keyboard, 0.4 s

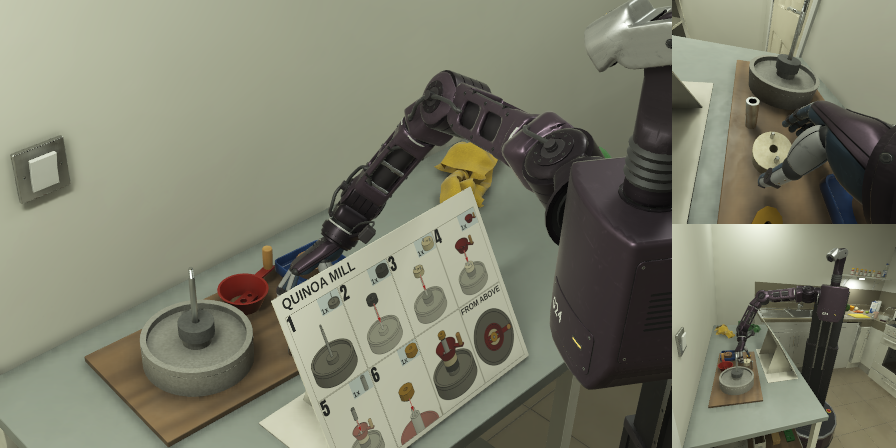R -34 1123 1389, 6 91 -41, -99 0 -13, 72, tips 13 -3 105, 18 81 106, 3 82 105, -11 82 102, -24 82 89. Base. Camera 1175, 0 57 82, 100 -1 0

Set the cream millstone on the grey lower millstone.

> d1 f12 s6 x23 thumb 0 12 0 index 0 -12 0 middle 0 -14 0 ring 0 -13 0 little 1 -11 3
